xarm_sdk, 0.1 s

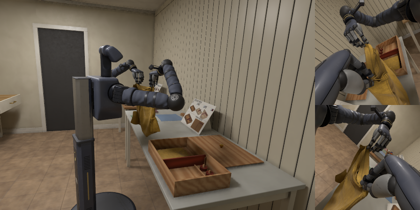R 344 -110 463, 1 34 -94, 3 94 34, 0, tips 12 42 124, 21 46 124, 1 51 127, -12 47 122, -28 49 109. L 344 97 463, 1 -34 -94, -3 94 -34, 0, tips 14 -38 125, 21 -50 126, 3 -47 125, -12 -47 122, -28 -49 109. Base. Camera -375 -1250 605, 55 81 -21, 83 -56 4
right.set_servo_cartesian([343.6, -109.5, 462.7, 160.1, -0.2, 178.0])
right.set_gripper_position(0)
right.move_thumb(12.2, 42.4, 123.9)
right.move_index(21.3, 45.5, 124.0)
right.move_middle(1.1, 50.9, 126.9)
right.move_ring(-12.4, 46.6, 121.7)
right.move_little(-28.0, 48.7, 109.3)
left.set_servo_cartesian([344.1, 96.7, 462.8, -160.0, 0.0, -178.0])
left.set_gripper_position(0)
left.move_thumb(13.7, -37.5, 124.8)
left.move_index(20.9, -50.4, 125.7)
left.move_middle(3.1, -46.8, 125.4)
left.move_ring(-12.3, -47.0, 122.0)
left.move_little(-27.6, -49.2, 109.1)
base.move(0.0, 0.0, 0.0)

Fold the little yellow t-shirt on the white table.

right.set_servo_cartesian([334.7, -101.7, 455.5, 160.6, -0.2, 179.0])
right.set_gripper_position(1)
right.move_thumb(20.3, 77.4, 104.1)
right.move_index(18.7, 27.3, 114.0)
right.move_middle(5.2, 36.6, 119.2)
right.move_ring(-12.4, 46.5, 121.6)
right.move_little(-27.8, 49.5, 109.3)
left.set_servo_cartesian([335.2, 103.8, 455.7, -160.5, 0.0, -179.0])
left.move_thumb(20.6, -76.7, 103.6)
left.move_index(18.8, -27.3, 114.2)
left.move_middle(4.9, -36.6, 119.7)
left.move_ring(-12.3, -46.8, 121.9)
left.move_little(-28.0, -49.7, 109.1)
